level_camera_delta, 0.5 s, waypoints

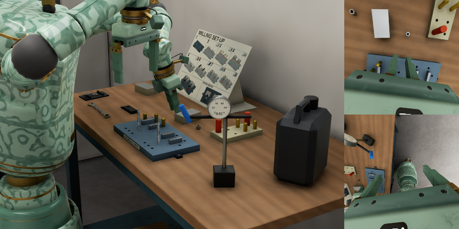R -86 382 1298, -1 100 0, -63 0 -77, 110. L 6 629 1729, 25 96 12, 43 0 -90, 21. Base. Camera 716, 0 35 94, 100 1 0

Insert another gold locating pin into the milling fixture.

R500500500 L673482498498559513506 B500500500
